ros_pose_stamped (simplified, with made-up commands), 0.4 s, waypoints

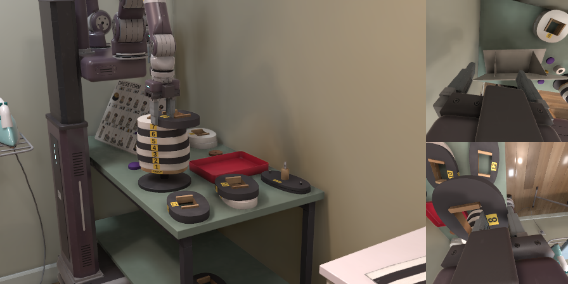R 3 -577 1001, -1 9 -100, -100 -8 0, 44. L 300 232 1080, -1 1 -100, 0 -100 -1, 94. Base. Camera -611 -1939 1366, 48 83 -28, 86 -51 -1
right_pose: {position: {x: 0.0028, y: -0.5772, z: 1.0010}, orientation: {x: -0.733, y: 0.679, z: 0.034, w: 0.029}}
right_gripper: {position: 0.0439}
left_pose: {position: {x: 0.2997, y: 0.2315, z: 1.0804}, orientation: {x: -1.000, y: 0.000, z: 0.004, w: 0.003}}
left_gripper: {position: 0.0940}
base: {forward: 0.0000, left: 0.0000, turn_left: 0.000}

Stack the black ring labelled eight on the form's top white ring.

right_pose: {position: {x: 0.0311, y: -0.4769, z: 1.0131}, orientation: {x: -0.876, y: 0.480, z: 0.045, w: 0.023}}
right_gripper: {position: 0.0340}
left_pose: {position: {x: 0.2999, y: 0.2316, z: 1.0804}, orientation: {x: -1.000, y: 0.000, z: 0.004, w: 0.003}}
base: {forward: 0.0000, left: -0.0002, turn_left: 0.000}
